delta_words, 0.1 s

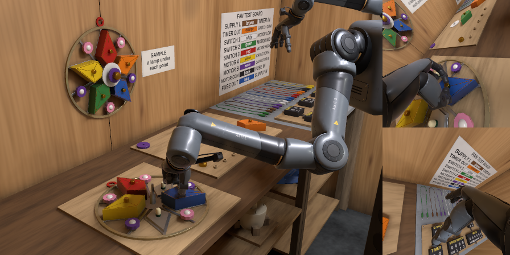R 383 243 1569, 0 100 0, -30 0 95, 96, tips 17 -13 122, 29 106 123, 6 107 125, -18 107 121. L -33 537 887, 0 100 5, 30 5 -95, 2, tips 17 -32 107, 25 -56 109, 6 -45 63, -14 -43 57. Base. Camera 586, 0 36 93, 100 0 0

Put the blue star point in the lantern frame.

R right 0 L down 1 tipaway 0 close 2t500500500i500500499m500500501r500500500 B500500500
